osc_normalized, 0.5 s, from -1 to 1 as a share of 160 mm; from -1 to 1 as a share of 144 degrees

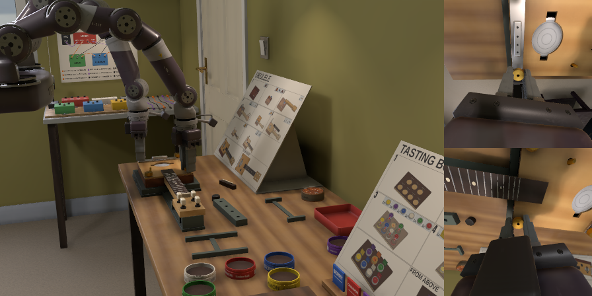R 535 -167 73, 0 0 -100, -32 95 0, 24. L 411 8 77, -1 0 -100, -19 -98 0, 22. Base. Camera 202 -1829 549, 25 94 -24, 96 -26 -3

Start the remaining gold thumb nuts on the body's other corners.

[0.006, -0.002, -0.001, -0.001, 0.000, -0.014, 0.28, 0.001, -0.001, 0.000, 0.001, 0.002, -0.012, 0.21, 0.000, 0.000, 0.000]
